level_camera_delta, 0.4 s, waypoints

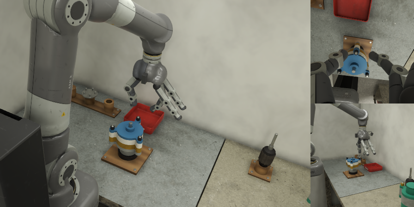R 43 664 921, 0 100 0, 95 0 -31, 48, tips 0 -46 176, 30 124 158, 0 25 178, -30 124 158. Camera 853, 7 58 81, 99 -11 0

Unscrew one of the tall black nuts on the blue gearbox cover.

R484512492500587500478t500520499i500501499m500496500r500501499
